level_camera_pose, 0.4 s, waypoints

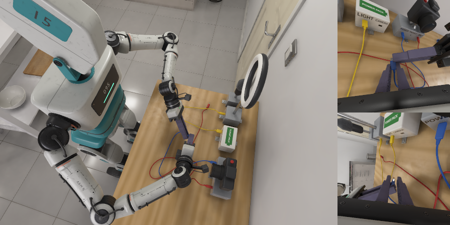R 89 896 314, 23 57 79, -16 82 -55, 20. L 65 902 333, 35 71 -62, -23 -57 -79, 16. Base. Camera 1827, -2 89 46, 100 2 0
R522724328523557579484582445020 L516725333535571438477443421016 B500500500

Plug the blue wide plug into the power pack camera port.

R518716316524568569484573433028 L518726333536573442477447418000
